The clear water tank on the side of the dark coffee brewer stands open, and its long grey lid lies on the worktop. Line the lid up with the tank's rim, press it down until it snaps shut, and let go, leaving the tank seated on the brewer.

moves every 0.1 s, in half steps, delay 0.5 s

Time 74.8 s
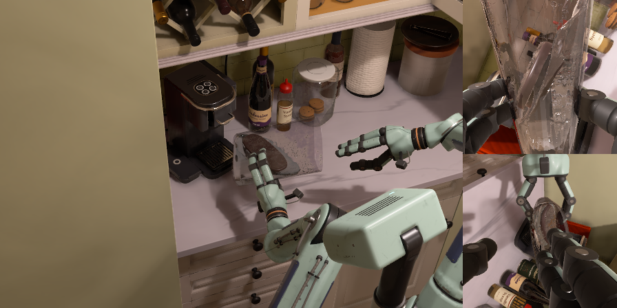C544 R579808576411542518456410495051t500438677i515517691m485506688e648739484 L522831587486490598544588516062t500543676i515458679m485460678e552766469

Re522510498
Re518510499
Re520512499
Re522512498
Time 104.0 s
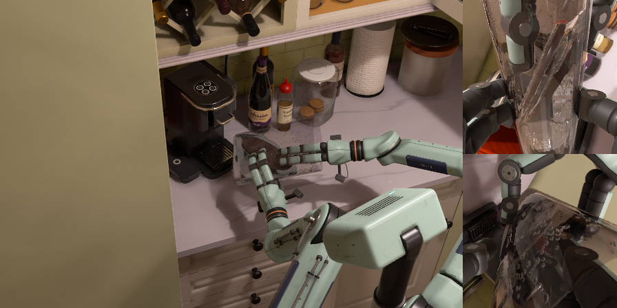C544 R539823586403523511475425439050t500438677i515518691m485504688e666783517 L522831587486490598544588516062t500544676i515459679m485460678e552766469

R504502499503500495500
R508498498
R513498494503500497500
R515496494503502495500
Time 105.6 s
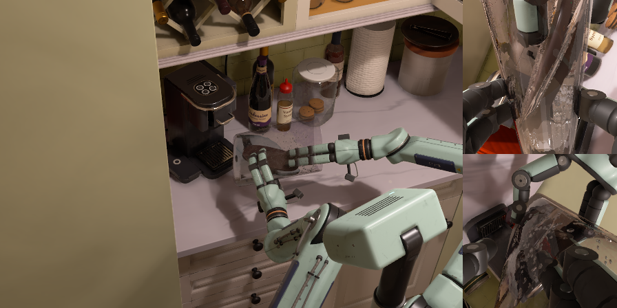C544 R544822585405527512471428437050t500438677i515518691m485504688e668779513 L522831587486490598544588516062t500544676i515459679m485460678e552766469

R504504501506502492500
R505506503506502490500
R505508503504502493500
R502504501503500495500
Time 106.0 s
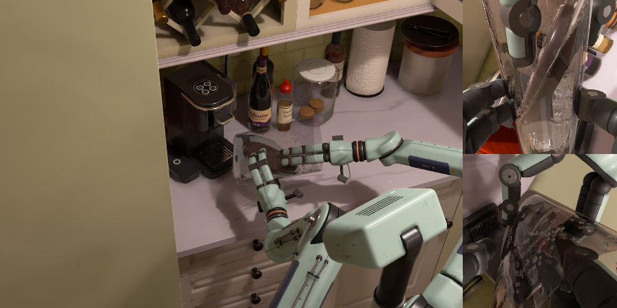C544 R540823585403523511475425439050t500438677i515518691m485504688e667783516 L522831587486490598544588516062t500544676i515459679m485460678e552766469

R504502499503500495500
R504502499503500495500
R504504499503500495500
R504502499501502496500
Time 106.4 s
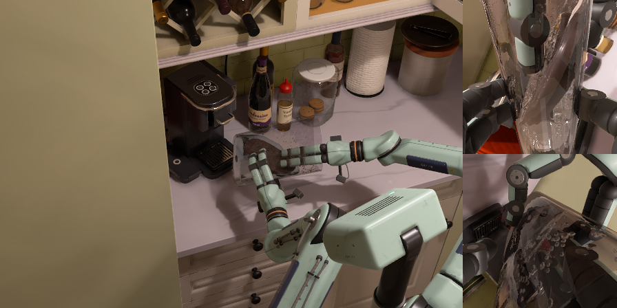C544 R539825586405527513471428437050t500438677i515518691m485504688e665780516 L522831587486490598544588516062t500544676i515459679m485460678e552766469

R510498499501502496500
R513494496501502496500
R516492498500500494500
R515492496500500494500
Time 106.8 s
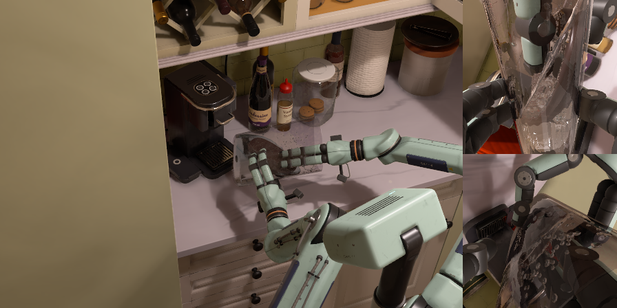C544 R540826587406530513469431435051t500438677i515519691m485504688e664778515 L522831587486490598544588516062t500544676i515459679m485460678e552766469

R515492496501502496500
R515492496499502496500
hold
hold
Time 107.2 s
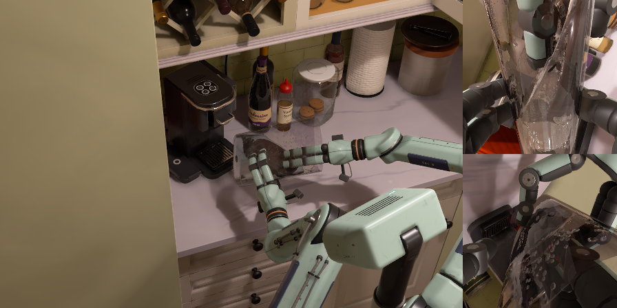C544 R542825587407533515466432435052t500438677i515520691m485505688e664774513 L522831587486489598544589516062t500544676i515459678m485461677e552766469

hold
hold
hold
hold
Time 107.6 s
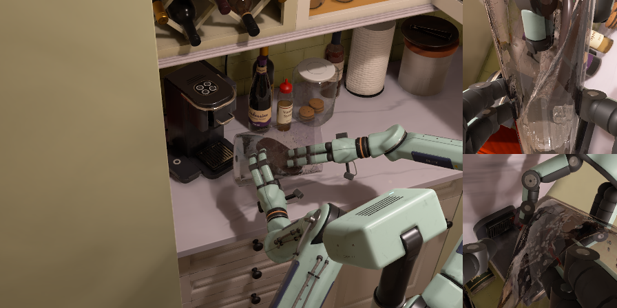C544 R545824586408536516463433436052t500438677i515521691m485505688e664771511 L522831587486489598544589516062t500544676i515459678m485461677e552766470

hold
hold
hold
hold
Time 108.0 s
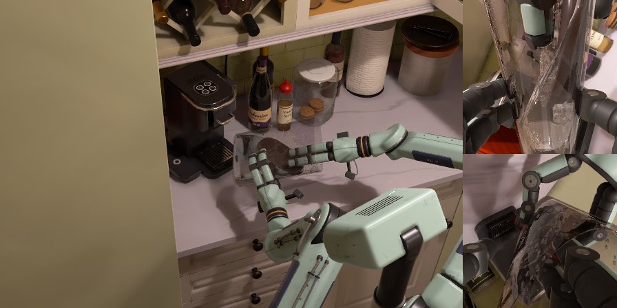C544 R545824586408536516463433436052t500438677i515521691m485505688e664771511 L522831587486489598544589516062t500544676i515459678m485461677e552766469

hold
hold
hold
hold
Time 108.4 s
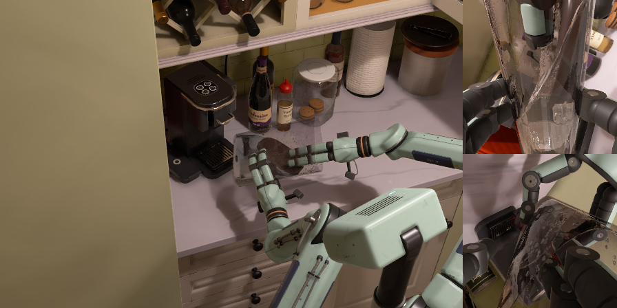C544 R545824586408536516463433436052t500438677i515521691m485505688e664771511 L522831587486489598543589516062t500544676i515459678m485461677e552766469

hold
hold
hold
hold
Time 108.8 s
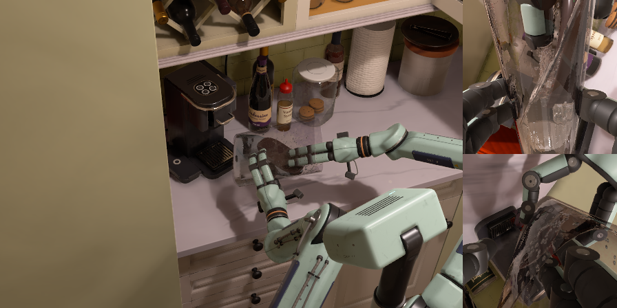C544 R545824586408536516463433436052t500438677i515521691m485505688e664771511 L522831587486489598543589516062t500544676i515459678m485461677e552766469

hold
hold
hold
hold
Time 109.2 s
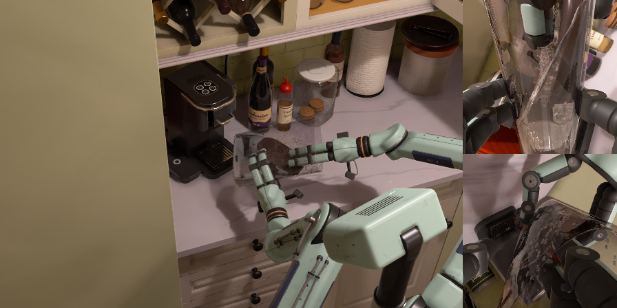C544 R545824586408536516463433436052t500438677i515521691m485505688e664771511 L522831587486489598543589516062t500544676i515459678m485461677e552766469

hold
hold
hold
hold
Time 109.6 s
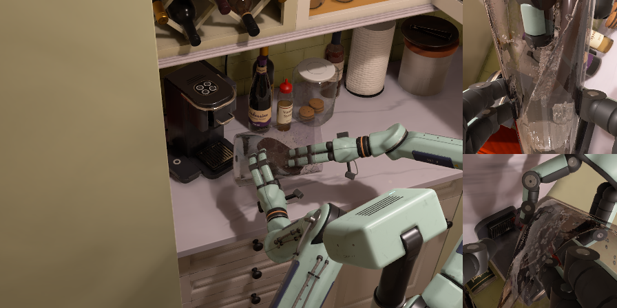C544 R545824586408536516463433436052t500438677i515521691m485505688e664771511 L522831587486489598543589516062t500544676i515459678m485461677e552766469

hold
hold
hold
hold
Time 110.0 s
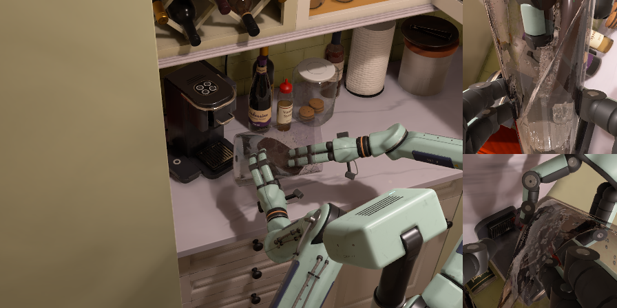C544 R545824586408536516463433436052t500438677i515521691m485505688e664771511 L522831587486489598543589516062t500544676i515459678m485461677e552766469

hold
hold
hold
hold
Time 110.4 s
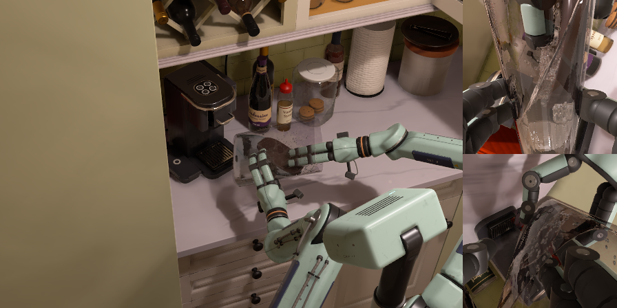C544 R545824586408536516463433436052t500438677i515521691m485505688e664771511 L522831587486489598543589516062t500544676i515459678m485461677e552766469

hold
hold
hold
hold
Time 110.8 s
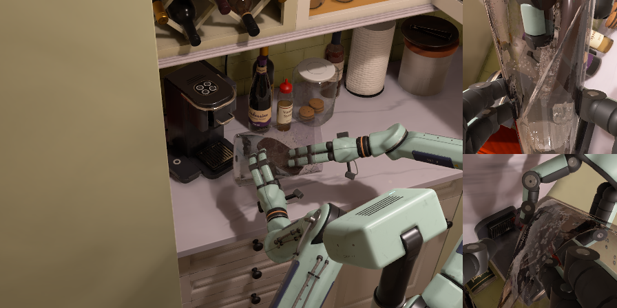C544 R545824586408536516463433436052t500438677i515521691m485505688e664771511 L522831587486489598543589516062t500544676i515459678m485461677e552766469

hold
hold
hold
R508496498
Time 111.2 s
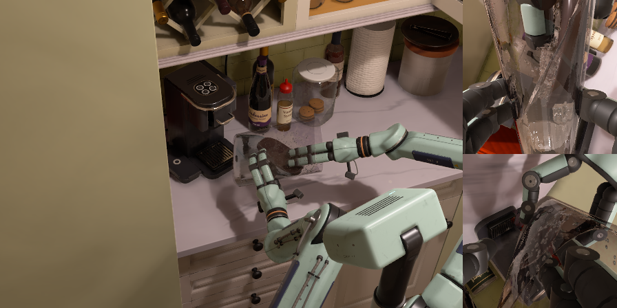C544 R545824586408536516463433436052t500438677i515521691m485505688e664771511 L522831587486489598543589516062t500544676i515459678m485461677e552766469

R515492496501500498500
R517490495
R515490496
R515492496499500498500
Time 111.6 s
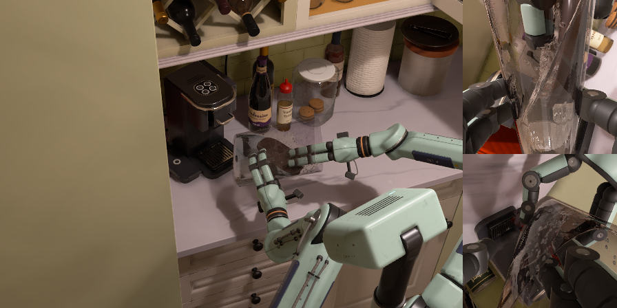C544 R545824586408536516463433436052t500438677i515521691m485505688e664771511 L522831587486489598543589516062t500544676i515459678m485461677e552766469

R517492495
R515490494501500498500
R513492496e496482487
R508494498e495486491
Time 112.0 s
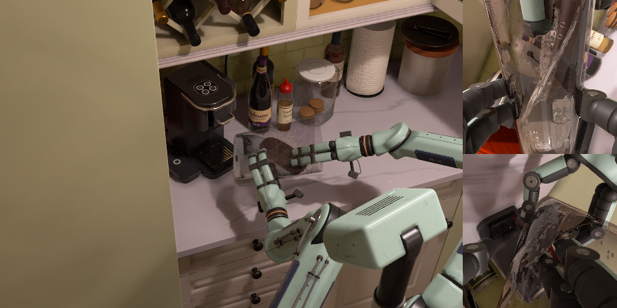C544 R548822586408537516462434436052t500438677i515521691m485505688e665769508 L522831587486489598543589516062t500544676i515459678m485461677e552766469

Re499496498
hold
hold
hold
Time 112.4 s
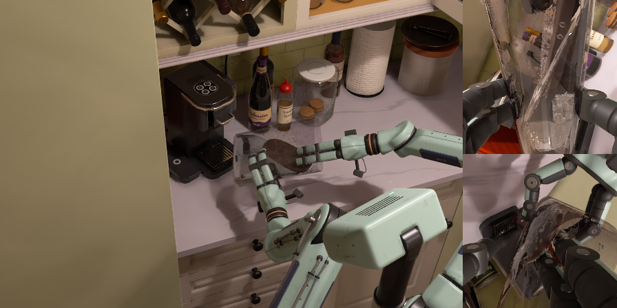C544 R551820585409538516461434436052t500438677i515521691m485504688e665766505 L522831587486489598544589516062t500544676i515459678m485461677e552766469

hold
hold
R510496497
R515492496499502498500
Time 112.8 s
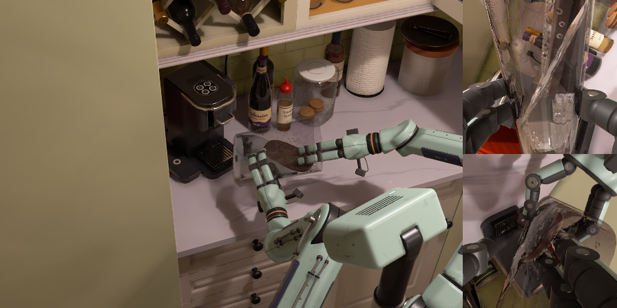C544 R552820585409538516461434436052t500438677i515520691m485504688e665765505 L522831587486489598544589516062t500544676i515459678m485461677e552766470

R517490495
R517490493
R517492495
R517490495499500498500
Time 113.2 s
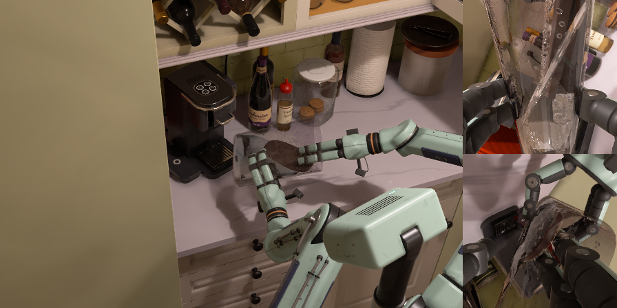C544 R552820585409538516461434436052t500438677i515520691m485504688e665765505 L522831587486489598544589516062t500544676i515459678m485461677e552766470

R515490496
R513490494
R509494495
hold
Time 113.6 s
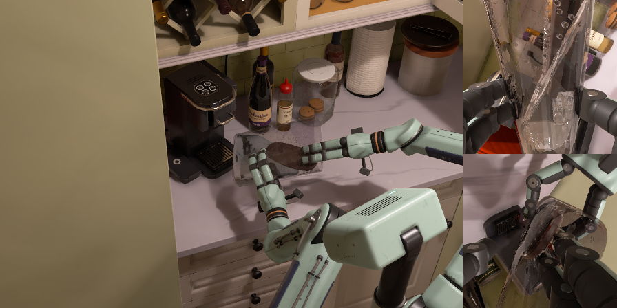C544 R556818584410539517460434436052t500438677i515520691m485504688e666763502 L522831587486489598544589516062t500544676i515459678m485461677e552766470

hold
hold
hold
hold
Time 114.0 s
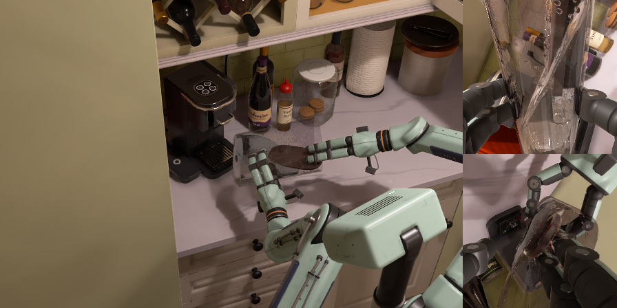C544 R559817584410540517459435436051t500438677i515519691m485504688e666761499 L522831587486489598544589516062t500544676i515459678m485461677e552766470

hold
R502500499502498499500
R504502499504498499500
R508500498506498498500
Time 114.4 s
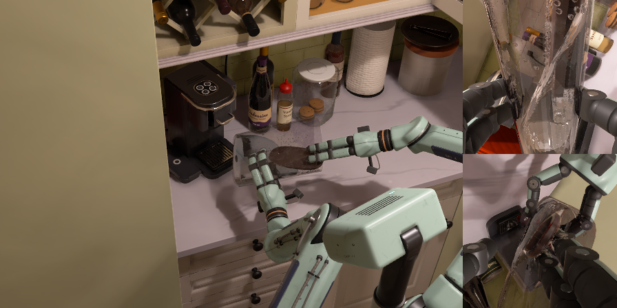C544 R559817584410540517459435436051t500438677i515519691m485504688e666761499 L522831587486489598544589516062t500544676i515459678m485461677e552766470

R510496497
hold
R504498499502500499500
hold
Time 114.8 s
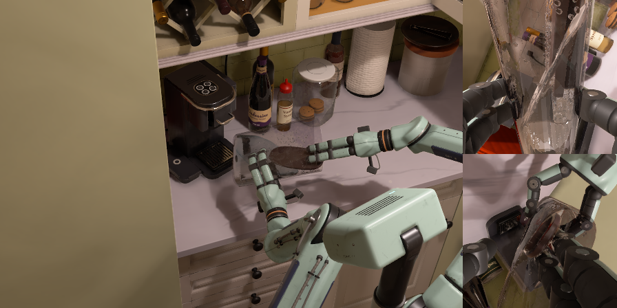C544 R560817584410540517459435436051t500438677i515519691m485504688e666762500 L522831587486489598544589516062t500544676i515459678m485461677e552766470

hold
hold
Rm500509502
hold
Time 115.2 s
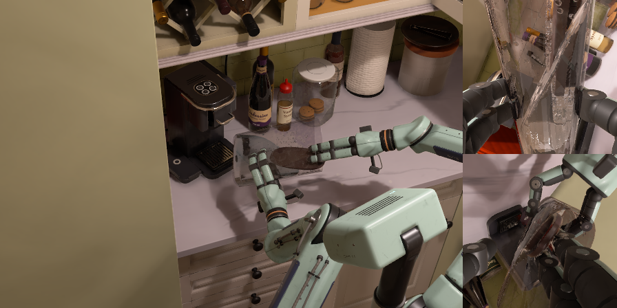C544 R561816584410540517460437434052t500438677i515520691m485504688e667761499 L522831587486489598543589516062t500544676i515459678m485461677e552766470

Rm500509502
Rm500509502
Rm500509501
Rm500509501
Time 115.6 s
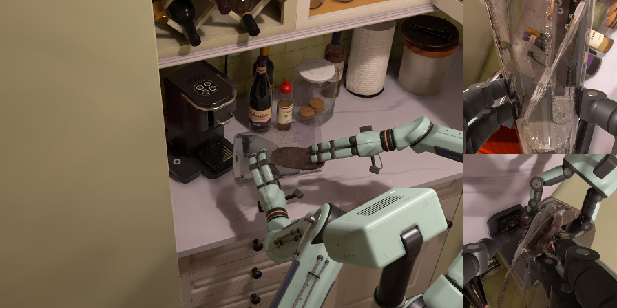C544 R561816584410540517459437434052t500438677i515520691m485504688e667761499 L522831587486489598543589516062t500544676i515459678m485461677e552766470

Rm500509501
hold
Rm500509501
Rm500509501
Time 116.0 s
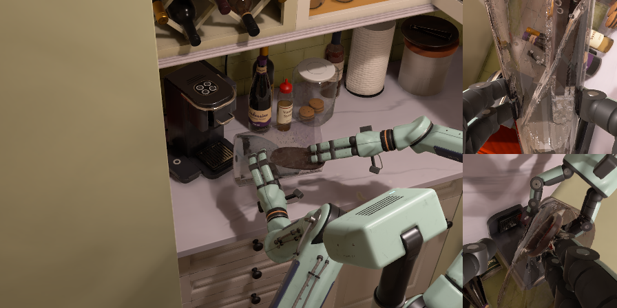C544 R561816584410540517459437434057t500438677i515520691m485514690e667761499 L522831587486489598543589516062t500544676i515459678m485461677e552766470

Rm500509501
Rm500509501
Rm500509501
Rm500509501
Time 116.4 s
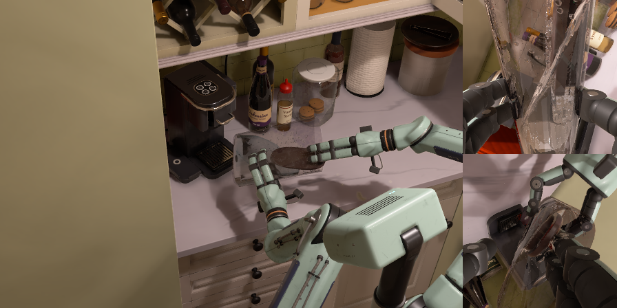C544 R561816584410540517459437434058t500438677i515520691m485517690e667761499 L522831587486489598543589516062t500544676i515459678m485461677e552766470

Rm500509500
R501500498496502501500m500509500
R503500497490504501500m500509500
R503500497486506502500
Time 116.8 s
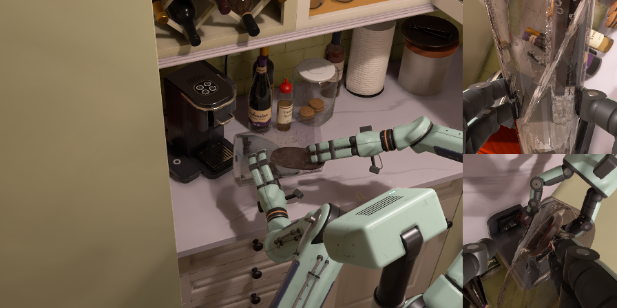C544 R561816584410540517459437434062t500438677i515520691m485524691e667761499 L522831587486489598543589516062t500544676i515459678m485461677e552766470

R506500498482508503500m500509500
R508500498478510504500m500509500
R508498498476510504500m500509500
R507500496474510505500m500509500
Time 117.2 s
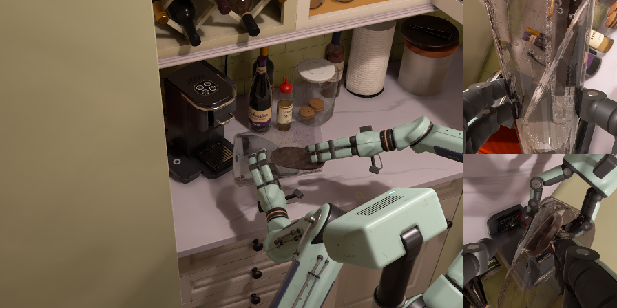C544 R561817584410540517459435435065t500438677i515520691m485530692e667761499 L522831587486489598543589516062t500544676i515459678m485461677e552766470

R507500496474512505500m500509499
R508500498474512505500m500509499
R508500498474512505500m500509499
R505500496474512505500m500509498
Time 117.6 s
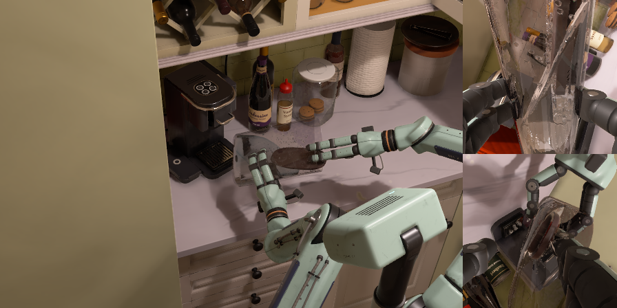C544 R562817583410540517457426448068t500438677i515520691m485536692e665759498 L522831587486489598543589516062t500544676i515459678m485461677e552766470

R507500496474510505500m500509498
R507500496474510505500m500509498
R508500498476510504500m500509498
R506500498480508503500m500509497
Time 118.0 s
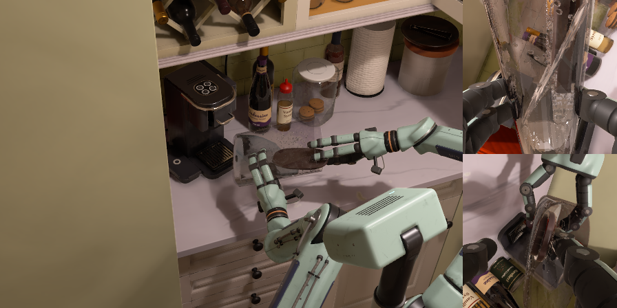C544 R564817583410540517457416467072t500438677i515520691m485544691e664757497 L522831587486489598544589516062t500544676i515459678m485461677e552766470

R506498498486508502500m500509497
R508498498490506501500m500509497
R509496495492504502500m500508497
R511494495494502502500m500505497
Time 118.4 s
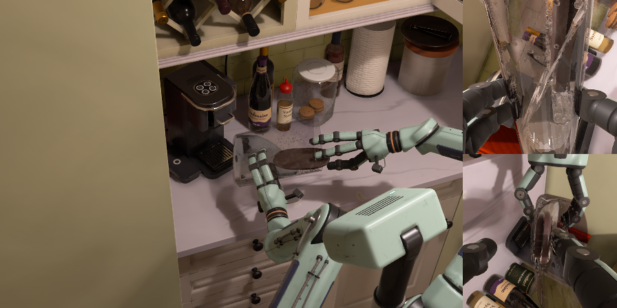C544 R565817583410540517458410488075t500438677i515520691m485551689e663755496 L522831587486489598544588516062t500544676i515459678m485461677e552766469

R511494495496502501500m500501498
Rm500501499
hold
hold
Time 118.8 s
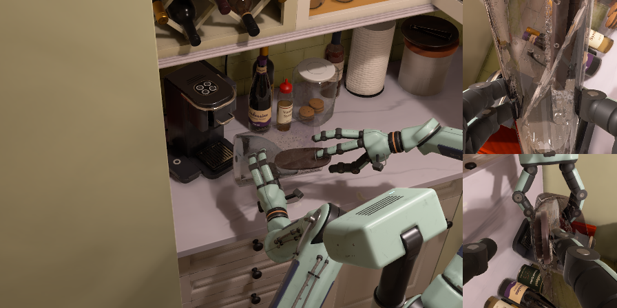C544 R567817583410540517459409500079t500438677i515521691m485558686e662754495 L522831587486489598544588516062t500544676i515459678m485461677e552766470

hold
hold
hold
hold
